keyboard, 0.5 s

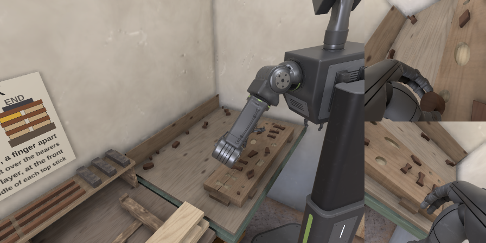R 649 683 1047, -3 100 3, -70 -5 71, 50, tips 13 8 104, 20 70 105, 5 71 106, -9 34 56, -18 33 50. L 260 728 1019, 0 100 0, 11 0 -99, 26, tips 13 -19 104, 20 -57 105, 6 -57 105, -9 -35 47, -18 -34 43. Base. Camera 837, -5 47 88, 99 11 0

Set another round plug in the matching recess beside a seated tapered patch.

L> d115 f3 w20 e11 x15
